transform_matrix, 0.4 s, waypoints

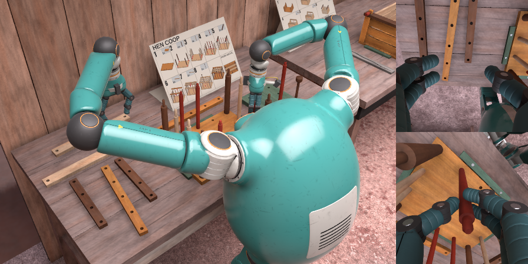R 310 -138 211, -1 3 -100, -79 62 3, 5, tips 0 -11 145, 12 9 146, -12 13 146. L 415 343 324, 0 1 -100, 9 -100 -1, 56, tips 0 37 146, 12 -36 147, -12 -36 147. Base. Camera -633 702 1179, 64 -41 -65, -54 -84 -1
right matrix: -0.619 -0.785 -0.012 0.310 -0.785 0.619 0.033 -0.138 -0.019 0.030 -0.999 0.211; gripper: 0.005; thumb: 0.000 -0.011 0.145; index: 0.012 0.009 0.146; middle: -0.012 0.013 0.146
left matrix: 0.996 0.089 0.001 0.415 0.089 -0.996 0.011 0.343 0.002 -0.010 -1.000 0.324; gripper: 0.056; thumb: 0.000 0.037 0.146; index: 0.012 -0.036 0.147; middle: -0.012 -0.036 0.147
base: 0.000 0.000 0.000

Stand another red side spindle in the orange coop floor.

right matrix: -0.618 -0.786 -0.005 0.310 -0.786 0.617 0.037 -0.138 -0.026 0.027 -0.999 0.201; gripper: 0.000; thumb: 0.000 -0.005 0.143; index: 0.012 0.008 0.145; middle: -0.012 0.004 0.143
left matrix: 0.997 0.081 0.006 0.415 0.081 -0.997 0.009 0.343 0.006 -0.009 -1.000 0.324; gripper: 0.055
